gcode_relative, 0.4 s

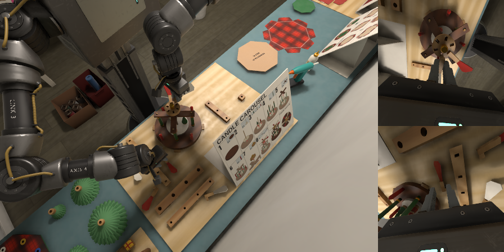R 453 -256 85, 4 25 -97, -18 -95 -25, 26. L 381 -43 251, 0 0 -100, -99 12 0, 11. Base. Camera 712 -303 877, -31 28 -91, 77 63 -7

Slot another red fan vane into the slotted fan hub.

T1 G91 G1 X0.0 Y5.0 Z-22.2
T2 G91 G1 X1.1 Y-0.4 Z-8.2 A0.0 B0.0 C-1.0 S0.0
